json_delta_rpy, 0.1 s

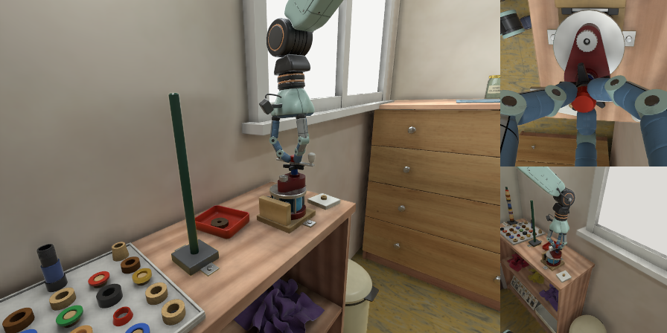R 420 -233 145, -6 7 -100, 61 -79 -9, 14, tips 0 -15 145, 14 4 146, -12 10 145. Base. Camera 302 323 289, 37 -89 -28, -93 -37 -5

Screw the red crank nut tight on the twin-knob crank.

{"arm": {"rotation": {"roll": 0.0, "pitch": 0.0, "yaw": -1.7}, "grip": 0.12}}
